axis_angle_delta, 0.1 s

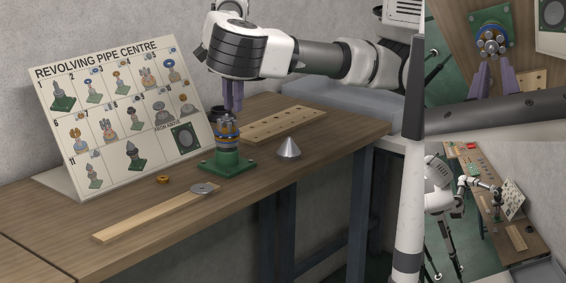R 624 63 1008, 0 0 -100, 100 0 0, 18. Base. Camera -402 1193 1524, 65 -67 -37, -72 -69 -2

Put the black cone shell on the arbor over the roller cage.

position: 1.0 -0.9 0.4; rotation: 0.35 -0.03 -0.94 3.2; gripper: 5.8
base: 0.0 0.0 0.0
